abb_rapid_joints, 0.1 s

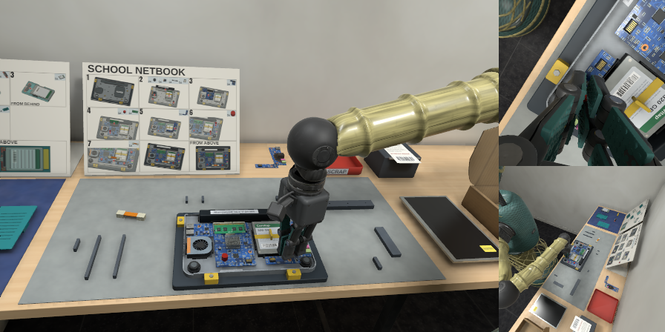R joints 109 45 68 129 -84 -75 -15, 551 -108 59, 0 0 -100, 99 11 0, 5. Torso joints 543. Camera 135 186 540, 78 -35 -52, -36 -93 8
MoveAbsJ [109.4,44.7,68.3,129.4,-84.1,-75.3,-14.8], vmax, fine, tool0;
g_MoveTo 4.7;
Set_torso [543.4];

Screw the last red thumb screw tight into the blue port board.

MoveAbsJ [109.3,44.7,68.2,129.4,-84.3,-75.1,-14.8], vmax, fine, tool0;
g_MoveTo 0.2;
